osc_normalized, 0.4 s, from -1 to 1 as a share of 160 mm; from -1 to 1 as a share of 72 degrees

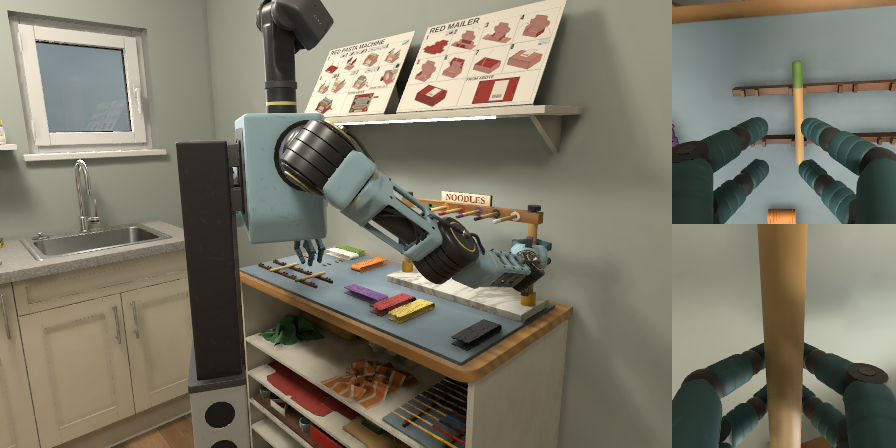R 703 47 1060, 69 72 0, -72 69 0, 5, tips 19 -10 131, 19 11 131, -19 10 131, -19 -10 131. L 194 457 969, 12 -1 -99, -37 93 -6, 23, tips 19 20 131, 19 -19 131, -19 -20 131, -19 20 131. Base. Camera -85 -911 1368, 25 95 -20, 96 -26 -2

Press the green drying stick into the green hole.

[0.000, 0.000, 0.000, 0.000, 0.000, 0.000, 0.91, 0.000, 0.000, 0.000, 0.000, 0.000, 0.000, 0.000, 0.000, 0.000, 0.000, 0.000, 0.000, -0.092, 0.001, -0.082, 0.001, 0.049, 0.029, 0.58, 0.000, 0.000, 0.000, 0.000, 0.000, 0.000, 0.000, 0.000, 0.000, 0.000, 0.000, 0.000, 0.000, 0.000, 0.000]
